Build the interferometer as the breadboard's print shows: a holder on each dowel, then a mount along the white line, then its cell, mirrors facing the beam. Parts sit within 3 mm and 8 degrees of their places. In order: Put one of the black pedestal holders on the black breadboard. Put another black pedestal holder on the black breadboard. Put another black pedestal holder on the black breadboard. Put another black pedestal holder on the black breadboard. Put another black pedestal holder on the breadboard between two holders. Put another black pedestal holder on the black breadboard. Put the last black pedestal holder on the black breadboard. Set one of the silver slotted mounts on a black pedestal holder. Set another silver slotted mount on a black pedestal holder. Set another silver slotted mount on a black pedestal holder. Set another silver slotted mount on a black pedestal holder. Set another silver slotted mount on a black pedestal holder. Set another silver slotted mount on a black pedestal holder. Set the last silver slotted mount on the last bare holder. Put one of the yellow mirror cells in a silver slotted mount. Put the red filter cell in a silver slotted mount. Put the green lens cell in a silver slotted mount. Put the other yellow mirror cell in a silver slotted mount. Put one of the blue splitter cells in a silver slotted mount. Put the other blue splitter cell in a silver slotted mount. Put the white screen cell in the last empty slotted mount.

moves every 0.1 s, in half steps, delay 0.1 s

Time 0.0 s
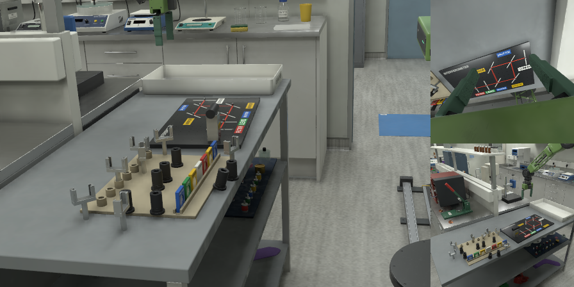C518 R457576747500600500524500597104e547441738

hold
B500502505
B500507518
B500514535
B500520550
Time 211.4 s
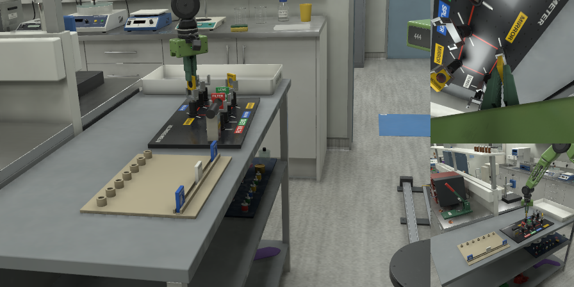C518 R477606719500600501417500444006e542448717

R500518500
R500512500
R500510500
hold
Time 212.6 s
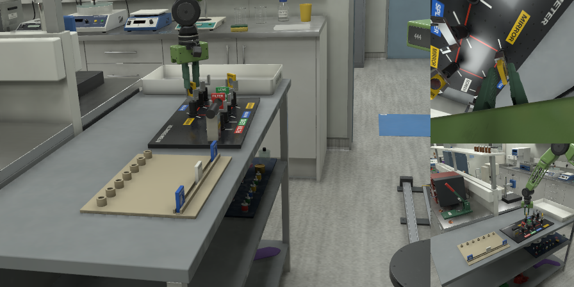C518 R477611719500600500417500444022e541451718

R500482500
R500462500
R500452500
R500458500
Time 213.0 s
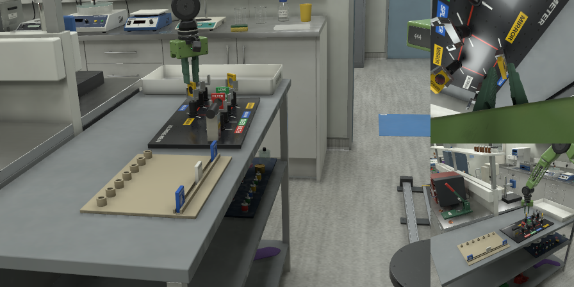C518 R477606719500600500417500444022e542448718

R500476500
hold
hold
hold
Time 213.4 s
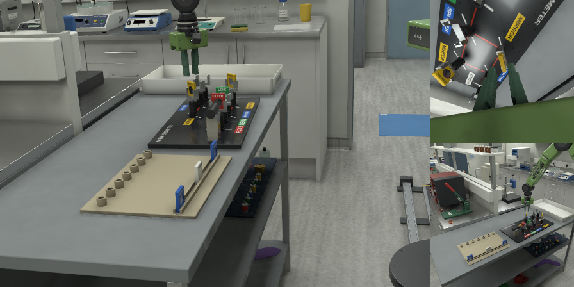C518 R477601719500600500417500444022e545444718

B500501501
B500501509
B500500521
B500499528
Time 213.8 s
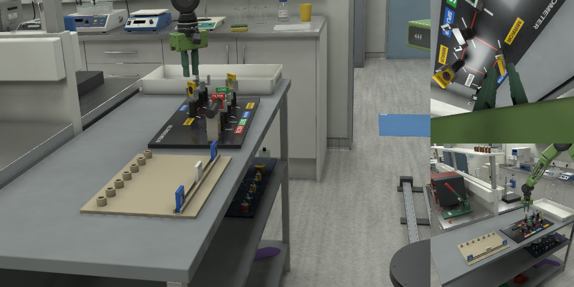C518 R477601714500600500418500442022e545444716

B500500521
hold
hold
hold
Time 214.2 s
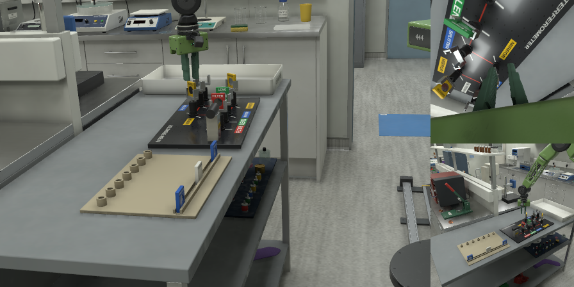C518 R478601703500600500421500438022e546444706

hold
hold
R499500482500504500500
R500500460500506500500
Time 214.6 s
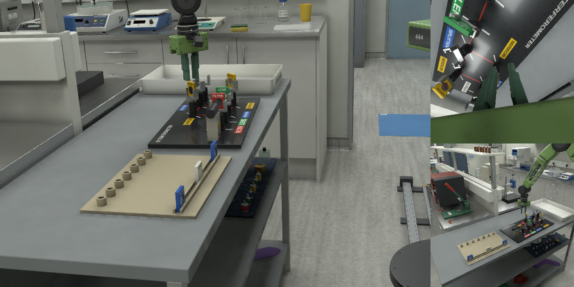C518 R478601703500600500421500439022e546444707

R500500435500508500500
R498500421500512500500
R499500409500514500500
R499500399500516500500
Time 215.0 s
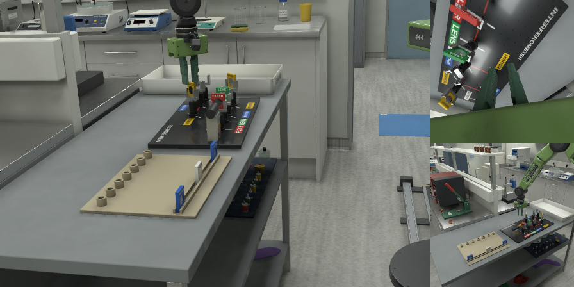C518 R477601691500600500417500444022e546445698

R500500393500518500500
R500500391500516500500
R500500393500516500500
R498500393498518500500
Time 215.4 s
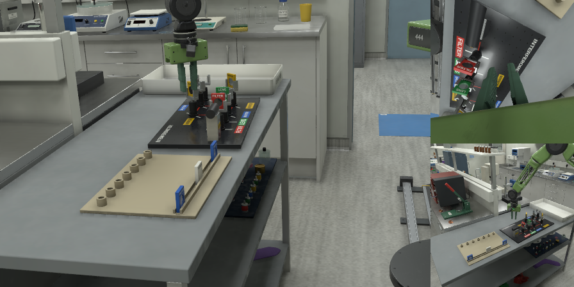C518 R477601665500600501410500456022e547447683

R498502393498516500500
R498500393500516500500
R500500391500518500500
R500500393498518500500
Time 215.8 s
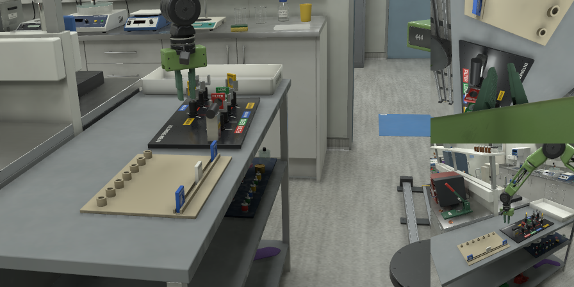C518 R476601642500600501405500469022e549451668

R498502393498516500500
R498500393500516500500
R500500391500516500500
R500500393500516500500
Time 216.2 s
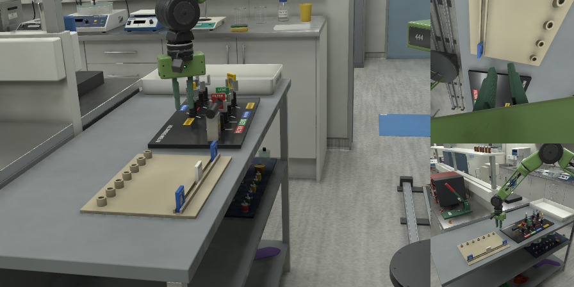C518 R476601621500600500402500480022e551456654

R498500395500516500500
R498500393498518500500
R500500393498518500500
R498502393500516500500
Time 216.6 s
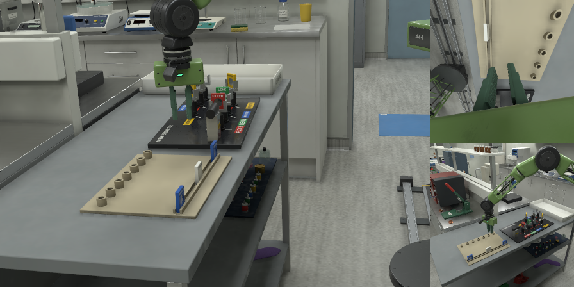C518 R476601594500600500400500494022e553464640

R498502391500516502500
R500506391498516502500
R498512395498516500500
R499520397500516500500
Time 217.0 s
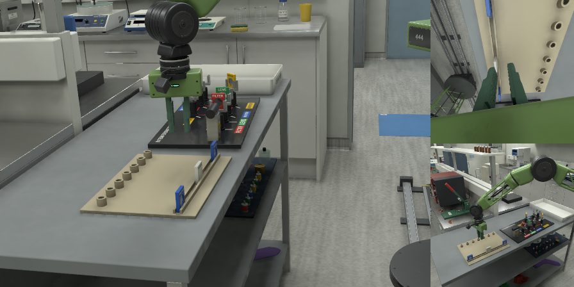C518 R475602570500600500400500506022e556474626

R499532401500518500500
R501542411498516500500
R498552434498514500500
R498554458498512500500
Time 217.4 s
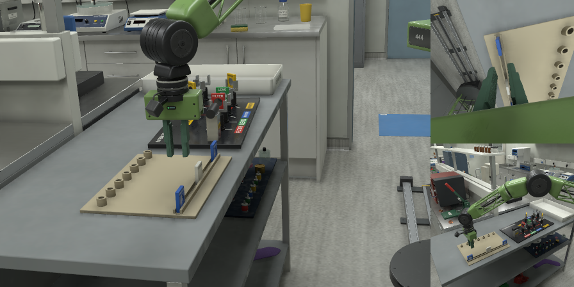C518 R475609550501600500402500519022e557492614

R499546478498508502500
R500534490500504502500
R501520496500502500500
hold
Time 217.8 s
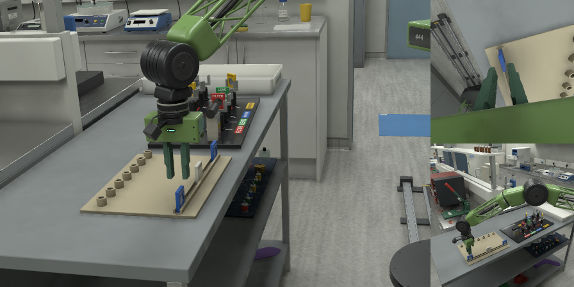C518 R475618546500600500403500524022e556503610

hold
hold
R498514502
R498528502
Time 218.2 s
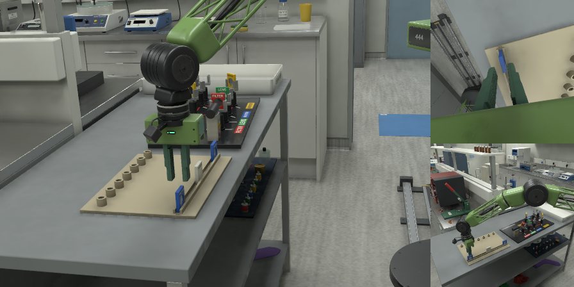C518 R475619546500600500403500524022e556504610

R500536500
R500536500
R500530500
R500522500
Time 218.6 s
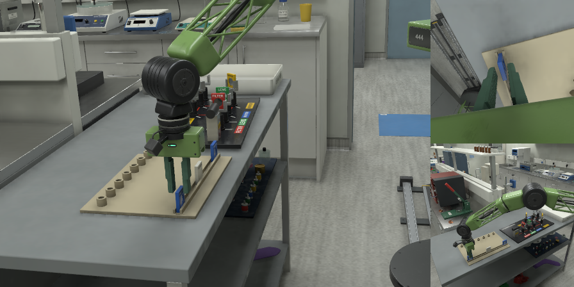C518 R475627546500600500403500524022e555509609

R500508500
hold
R500500500500500500478
hold
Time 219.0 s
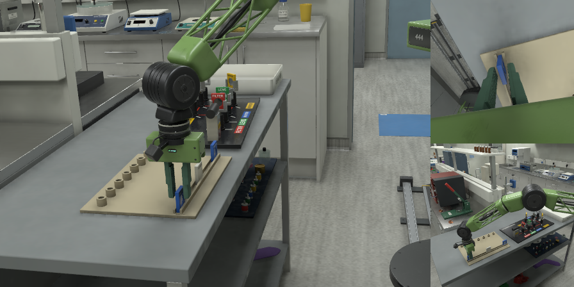C518 R475629546500600500403500524022e555511609

hold
hold
hold
hold
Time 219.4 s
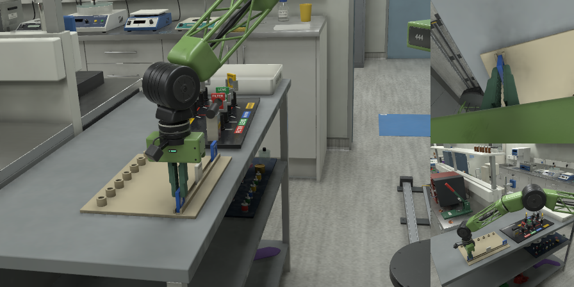C518 R475629546500600500403500524007e555511609

hold
hold
R500480500500498500500
R500458500
R501434506500494500500
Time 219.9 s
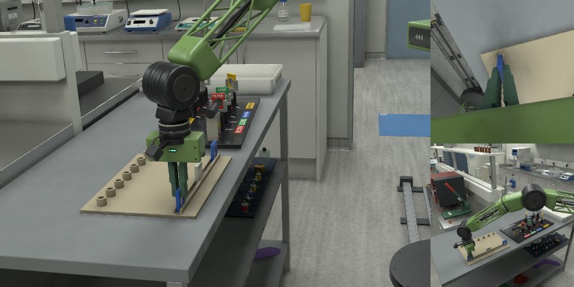C518 R475627546500600500403500524006e555510609

R502424514500490500500
R504414530500488500500
R509410547500488500500
R512422569500486500500
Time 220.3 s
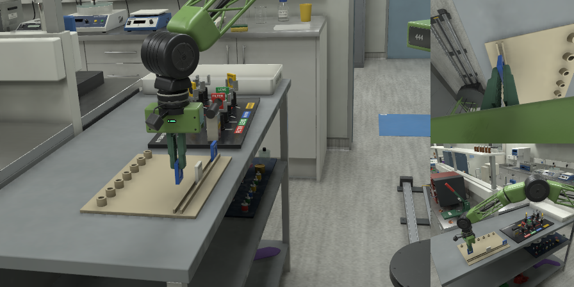C518 R475611549500600500402500517006e557495612

R513440587502486500500
R515462599502486498500
R517476603500486498500
R518488607500486500500
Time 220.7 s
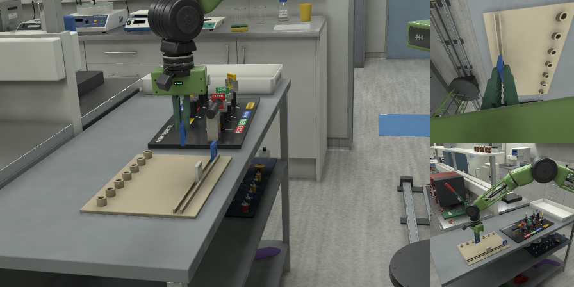C518 R478598567500600500400500507006e559473623

R518496608502486500500
R518500608502486500500
R516500607502486500500
R518498607500486498500
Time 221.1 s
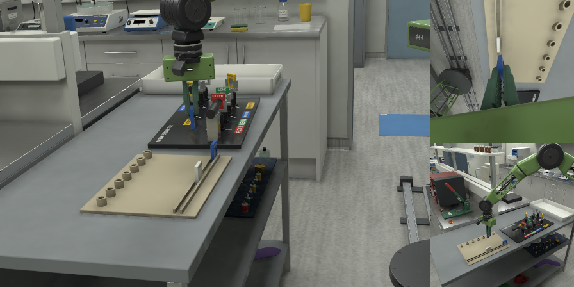C518 R483597590499600500400499496006e559458636

R518500607500486498500
R516500607502486500500
R518500607502486500500
R518500607502486500500
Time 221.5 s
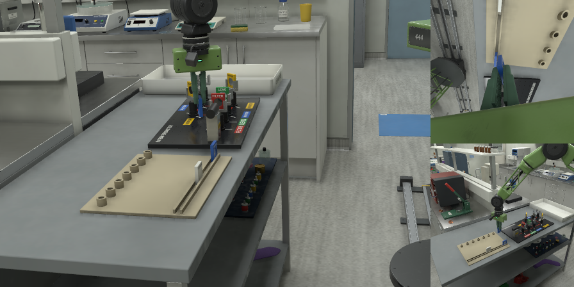C518 R487596614500600500401500485006e558449649

R518500608500488500500
R516498607500488500500
R516498607502486500500
R518500607502486500500
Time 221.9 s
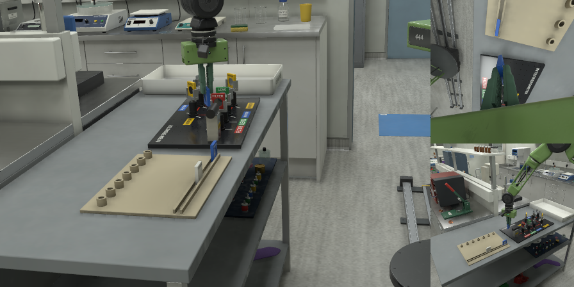C518 R491596638499600500403499476006e557441663

R518500607500486498500
R518500608500486498500
R516500609502486500500
R516498607502486500500
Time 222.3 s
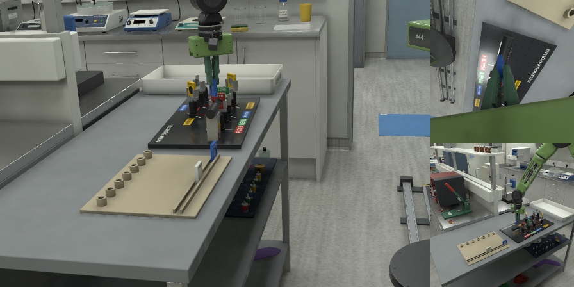C518 R495596661500600500406500465006e556436678

R518498607500486500500
R518502607500486500500
R518502607500486500500
R516502605502486500500
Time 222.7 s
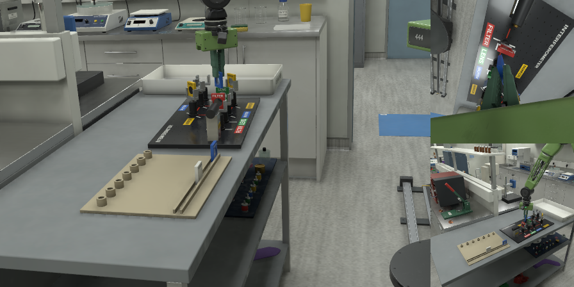C518 R499596685500600500411500455006e556433694

R517506601502488500500
R515510585500490500500
R511512571500490500500
R507516549502492500500
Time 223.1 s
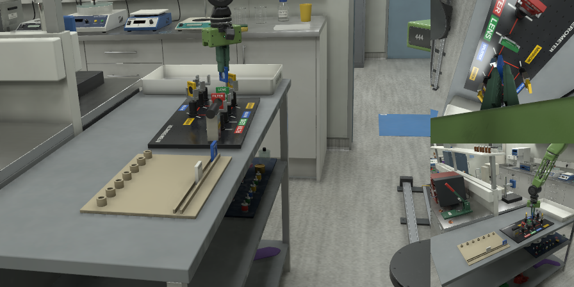C518 R503598706500600500415499447006e555431709

R504516530
R502510512500498500500
R501504504
hold
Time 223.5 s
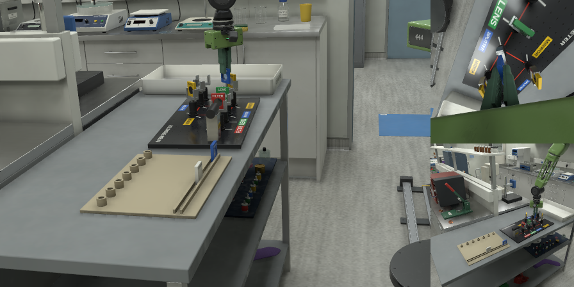C518 R504601714500600500418500443006e554433714

hold
R502510500
R502520500
R500520500
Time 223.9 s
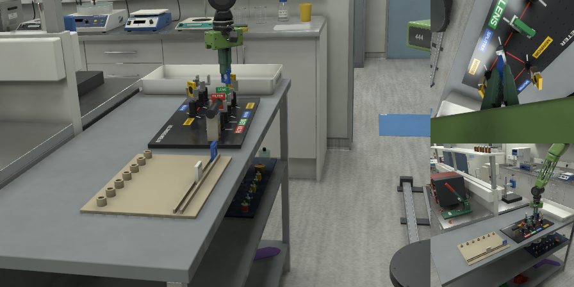C518 R504601714500600500418500443006e553434714

R500514500
R500510500
R500512498
R500514498
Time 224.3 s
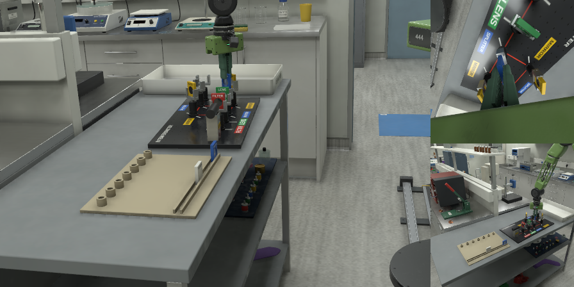C518 R504605714500600500418500443006e551436714

R500518500
R500520500
R500518500
R500514500
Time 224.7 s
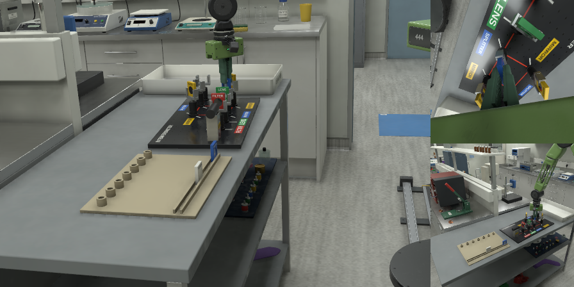C518 R504609714500600500418500443006e549439714

R500510500
hold
hold
R500500500500500500515
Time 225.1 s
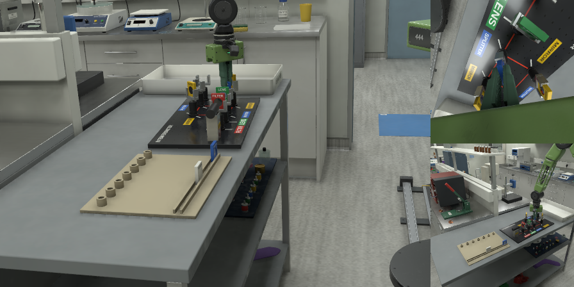C518 R504611714500600500418500443006e548441714

hold
hold
hold
hold
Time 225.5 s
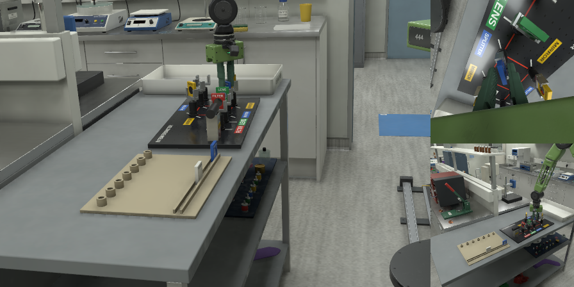C518 R504611714500600500418500443022e548441714

hold
R500480500
R499460496500502500500
R498454470500508500500
R493464438500516500500
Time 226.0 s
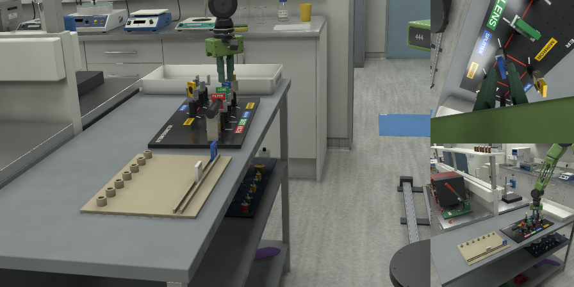C518 R504605713500600500417500445022e550437714

R489474411500522500500
R489484399500524500500
R488494391500524500500
R487498389500524500500
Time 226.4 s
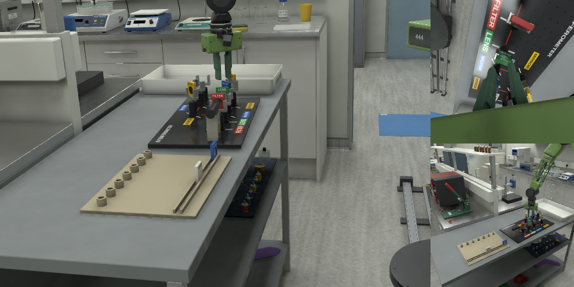C518 R501600693500600500409500459022e554434701

R489498388500526500500
R489500388500526500500
R487502389498524500500
R487500389498524500500
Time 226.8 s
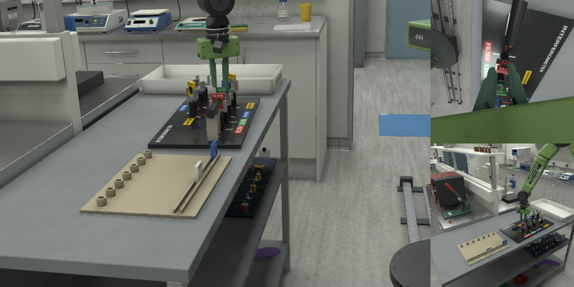C518 R499600671500600501403500475022e555436684

R488500391500526500500
R487502389500526500500
R488510391498524500500
R488516393498524500500
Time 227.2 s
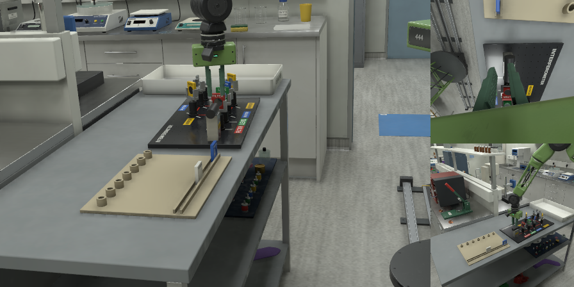C518 R496600647500600501400500494022e556441668

R489532399500524500500
R490548408500524500500
R492558432498520500500
R494560458498516502500
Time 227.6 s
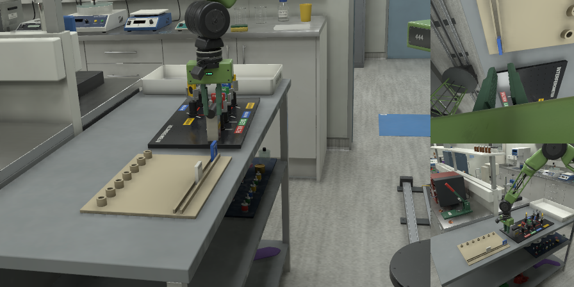C518 R493609623500600501401500515022e555450653

R497552480498514502500
R501538492500510500500
R500520500
hold
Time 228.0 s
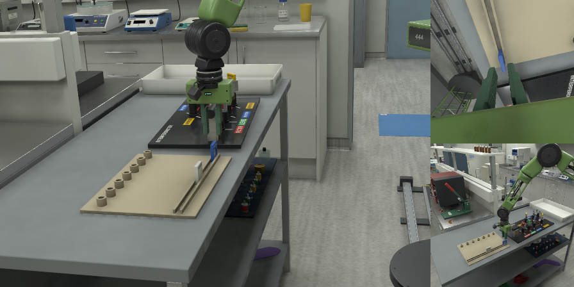C518 R493619619500600501403500523022e552460647

hold
hold
R502514500500502500500
R502528500500504500500
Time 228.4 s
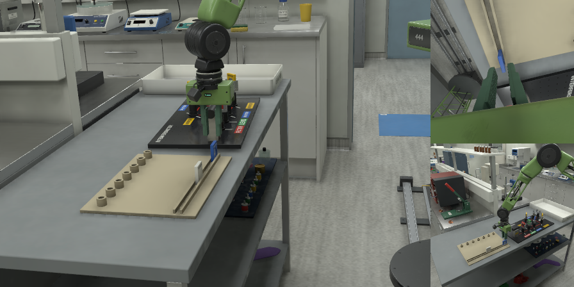C518 R493619619500600500403500523022e551460647

R500538500
R500536500
R500528500
R500520500
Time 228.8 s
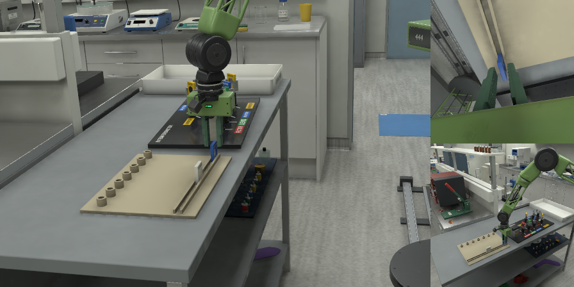C518 R493627619500600500403500525022e549465646

R500512500
hold
hold
R500498500498502500478
hold
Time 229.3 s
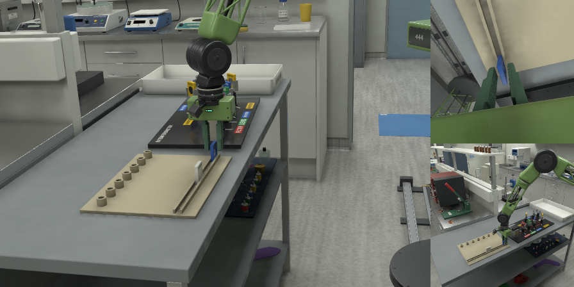C518 R493629619500600500403500525022e548468646

R500500500500500500500
hold
hold
hold
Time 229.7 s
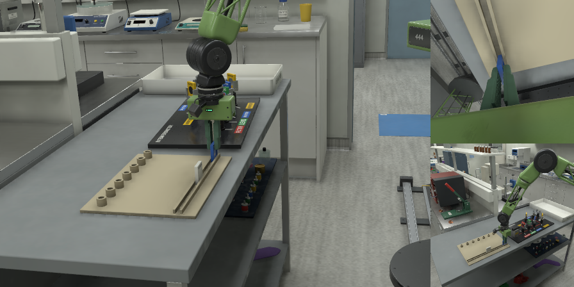C518 R493629619500600500403500525007e548467646

hold
hold
R500478500
R500454500
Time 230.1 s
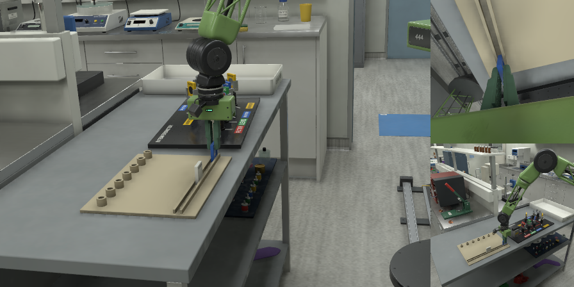C518 R493628619500600500403500525006e548467646

R500430500
R500418500
R500410500
R502412500
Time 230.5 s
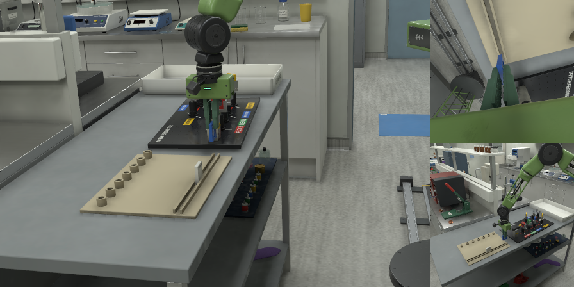C518 R493613619500600500403500525006e553457648

R500430500
R500450500
R500472500
hold
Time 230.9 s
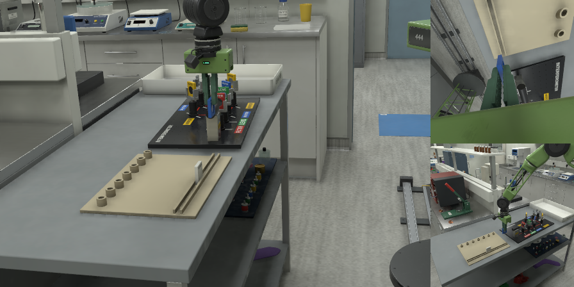C518 R493599619500600500403500525006e559446651

hold
hold
B499499499
B495492496
